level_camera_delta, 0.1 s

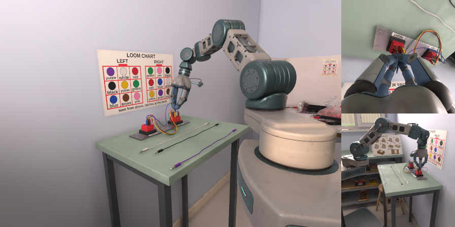R 23 167 943, -28 95 -13, -86 -31 -40, 0, tips 0 -8 161, 10 0 160, 0 11 160, -10 0 160. Base. Camera 1120, -1 22 98, 100 4 0

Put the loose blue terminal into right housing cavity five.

R500504499500500500500t500513494i485500493m500485492r514500492 B500500500
